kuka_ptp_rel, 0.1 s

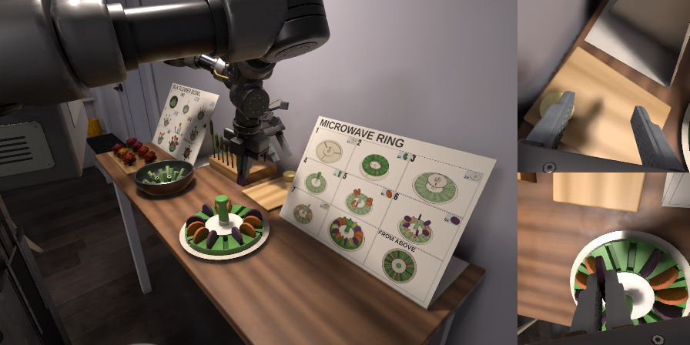R joints 97 6 -112 99 -56 5 -26, 473 6 145, -4 22 -98, 48 -85 -21, 6. L joints 87 27 -111 79 -33 10 -93, 647 111 120, 22 -54 -81, -87 -48 9, 60. Torso joints 806. Base. Camera 206 -695 497, 37 83 -43, 91 -42 -4

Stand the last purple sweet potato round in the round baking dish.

R: PTP_REL {A1 -0.67, A2 -3.32, A3 -1.70, A4 -1.24, A5 -1.49, A6 -1.24, A7 -0.32}
R: GRIP(6.3)
L: PTP_REL {A1 -0.29, A2 -2.77, A3 -1.11, A4 -4.66, A5 -1.82, A6 -0.17, A7 0.95}
